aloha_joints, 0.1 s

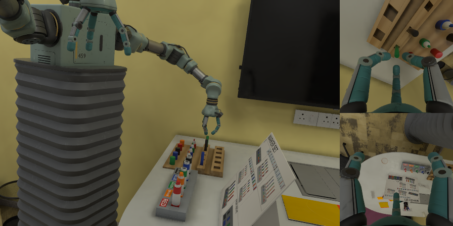R joints 113 52 -80 119 -114 135 112, 377 -241 517, 0 0 -100, 0 100 0, 142, tips 0 -82 147, 71 41 147, -71 41 147. L joints 55 78 -88 74 -106 66 -117, 358 620 113, 0 0 -100, -7 -100 0, 30, tips 0 23 147, 20 -12 146, -20 -11 147. Torso joints 487. Base. Camera 957 -818 534, -50 84 -21, 85 52 9
[0.955, 1.365, -1.536, 1.291, -1.848, 1.159, -2.042, 0.21, 0.000, 0.023, 0.147, 0.020, -0.012, 0.146, -0.020, -0.011, 0.147, 1.968, 0.902, -1.400, 2.079, -1.988, 2.360, 1.955, 1.00, 0.000, -0.082, 0.147, 0.071, 0.041, 0.147, -0.071, 0.041, 0.147, 0.487, 0.000, 0.000, 0.000]

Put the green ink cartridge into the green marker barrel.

[0.957, 1.365, -1.536, 1.296, -1.851, 1.161, -2.036, 0.21, 0.000, 0.023, 0.147, 0.020, -0.012, 0.146, -0.020, -0.011, 0.147, 1.968, 0.902, -1.400, 2.079, -1.988, 2.360, 1.955, 1.00, 0.000, -0.082, 0.147, 0.071, 0.041, 0.147, -0.071, 0.041, 0.147, 0.487, 0.000, 0.000, 0.000]
